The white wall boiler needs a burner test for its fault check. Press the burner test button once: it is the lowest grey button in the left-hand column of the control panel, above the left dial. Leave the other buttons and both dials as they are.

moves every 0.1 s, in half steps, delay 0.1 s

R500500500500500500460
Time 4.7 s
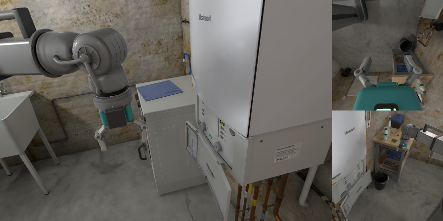C529 R472564332500600500598500521070e447515338

R506500507497502496460
R512500517494504490460
R520498532491506482460
R530494545487508476460
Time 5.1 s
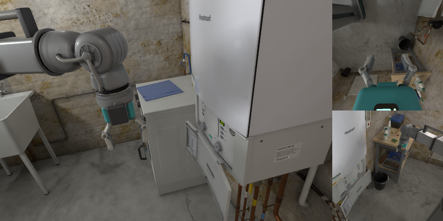C529 R475564336507600496598493518051e446515343

R536492555487508472460
R541488559488508468460
R540484561489506466468
R540480565491504467500
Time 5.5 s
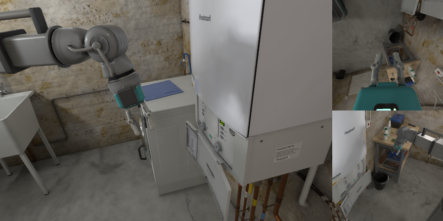C529 R484561351532593485594470514009e444515359

R540476570494504466500
R540474574496502465500
R539470578499500464500
R539468582502498463500
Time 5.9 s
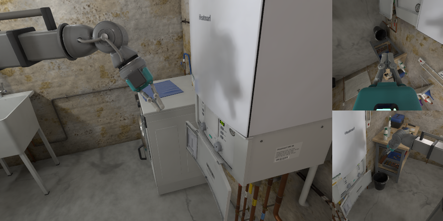C529 R492556365553583482585449514000e441515374

R535466585505498465500
R532466586506496468500
R529464589506494468500
R526462590508492468500
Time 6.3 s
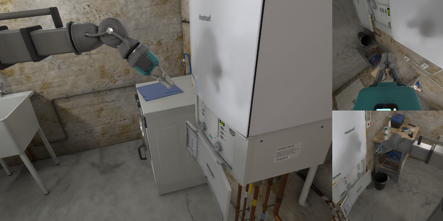C529 R499548385572568487569429513000e439515388

R524462591510490469500
R522462590511490472500
R517462590513490473500
R514462593513488473500
